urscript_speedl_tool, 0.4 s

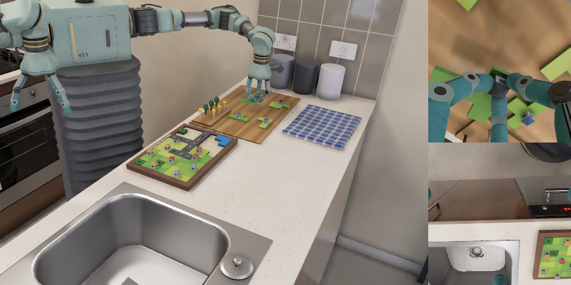R -445 460 999, 0 100 0, 87 0 50, 142, tips 0 -82 147, 71 41 147, -71 41 147. L 206 621 1480, 0 100 0, 73 0 -68, 16, tips 0 17 146, 13 -8 146, -13 -8 146. Base. Camera 694, 2 49 87, 100 -5 0

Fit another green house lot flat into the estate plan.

speedl(in_tool([-0.001, 0.000, 0.000, 0.00, 0.00, 0.00]), a=5) # right
rq_move(0) # right
set_thumb([0.000, 0.000, 0.000]) # right
set_index([0.000, 0.000, 0.000]) # right
set_middle([0.000, 0.000, 0.000]) # right
speedl(in_tool([-0.219, 0.052, -0.014, -0.02, 0.00, -0.79]), a=5) # left
rq_move(253) # left
set_thumb([0.000, 0.000, 0.000]) # left
set_index([0.000, 0.000, 0.000]) # left
set_middle([0.000, 0.000, 0.000]) # left
set_base([0.000, 0.000, 0.000])
